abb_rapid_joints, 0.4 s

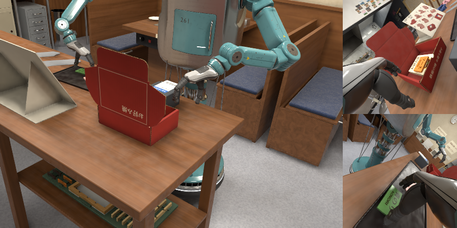R joints 20 88 -56 78 140 -64 -124, 273 -512 31, 0 1 -100, 7 100 1, 92, tips 15 -7 125, 21 100 125, 4 100 125. L joints 44 39 -45 101 53 -49 0, 548 130 132, 20 -18 -96, -71 65 -27, 80, tips 15 1 125, 21 -94 126, 4 -94 125. Torso joints 334. Base. Camera 1519 432 630, -82 -30 -48, -38 92 6
T_ROB_R: MoveAbsJ [20.2,88.1,-55.7,78.2,139.9,-63.8,-124.0], vmax, fine, tool0;
T_ROB_R: g_MoveTo 91.7;
T_ROB_R: Set_thumb [15.0,-6.6,124.7];
T_ROB_R: Set_index [21.5,100.2,125.5];
T_ROB_R: Set_middle [3.6,100.0,125.2];
T_ROB_L: MoveAbsJ [44.5,39.0,-45.3,101.2,53.3,-49.3,0.4], vmax, fine, tool0;
T_ROB_L: g_MoveTo 79.9;
T_ROB_L: Set_thumb [15.1,1.1,124.6];
T_ROB_L: Set_index [21.1,-93.9,125.8];
T_ROB_L: Set_middle [3.7,-93.7,125.4];
Set_torso [334.2];
Set_base [0.0,0.0,0.0];

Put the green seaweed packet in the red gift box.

T_ROB_R: MoveAbsJ [19.9,85.2,-55.8,75.2,138.8,-63.7,-125.1], vmax, fine, tool0;
T_ROB_R: g_MoveTo 91.6;
T_ROB_R: Set_middle [3.6,100.1,125.2];
T_ROB_L: MoveAbsJ [44.5,38.9,-45.4,101.1,53.2,-49.3,0.4], vmax, fine, tool0;
T_ROB_L: g_MoveTo 79.6;
T_ROB_L: Set_thumb [15.2,1.0,124.6];
T_ROB_L: Set_index [21.1,-94.2,125.7];
T_ROB_L: Set_middle [3.8,-93.3,125.4];
Set_base [0.1,0.1,0.0];
